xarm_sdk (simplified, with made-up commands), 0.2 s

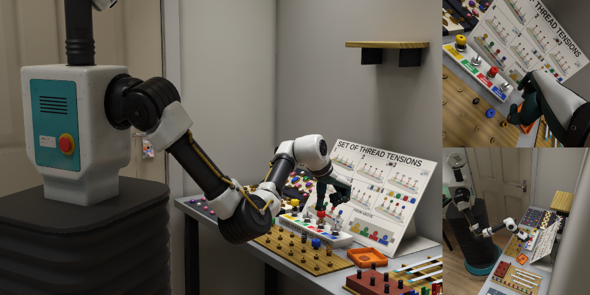R 503 -428 119, 1 0 -100, 94 -33 1, 21, tips 17 21 106, 17 72 107, 7 44 74, -10 40 66, -22 39 59. Base. Camera -954 -917 617, 85 49 -20, 50 -87 -1
arm.set_servo_cartesian([503.0, -427.6, 118.7, 179.5, -0.1, 70.9])
arm.set_gripper_position(190)
arm.move_thumb(16.6, 21.4, 106.3)
arm.move_index(16.6, 72.1, 107.4)
arm.move_middle(6.6, 43.5, 73.7)
arm.move_ring(-9.7, 40.0, 65.8)
arm.move_little(-21.8, 39.1, 59.1)
base.move(0.0, 0.0, 0.0)

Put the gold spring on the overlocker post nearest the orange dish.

arm.set_servo_cartesian([499.4, -427.3, 114.3, 179.6, -0.2, 69.7])
arm.move_thumb(16.4, 21.4, 106.5)
arm.move_index(16.4, 71.6, 107.4)
arm.move_middle(6.6, 43.5, 73.8)
arm.move_ring(-9.7, 40.0, 65.6)
arm.move_little(-21.6, 39.0, 59.1)
base.move(0.1, 0.0, 0.0)
